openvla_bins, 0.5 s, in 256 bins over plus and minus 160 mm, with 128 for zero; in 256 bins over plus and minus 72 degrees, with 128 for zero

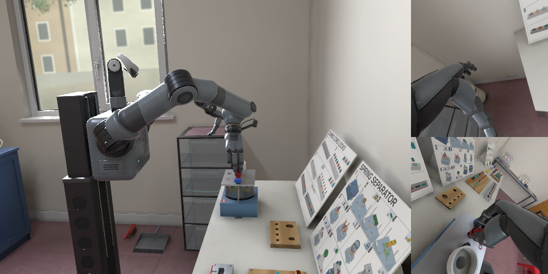R 127 119 1270, 5 98 21, -10 22 -97, 8, tips 17 32 123, 24 57 124, 6 58 125, -14 43 57. L 96 -15 1715, 5 97 22, -94 13 -33, 96, tips 17 32 109, 31 -126 110, 6 -127 111, -20 -126 107. Base. Camera 573, -5 -98 -22

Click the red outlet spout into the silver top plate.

129 131 127 129 128 129 0 128 128 128 128 128 128 128 128 128 128 128 128 128 128 128 128 128 128 255 128 128 128 128 128 128 128 128 128 128 128 128 128 128 128
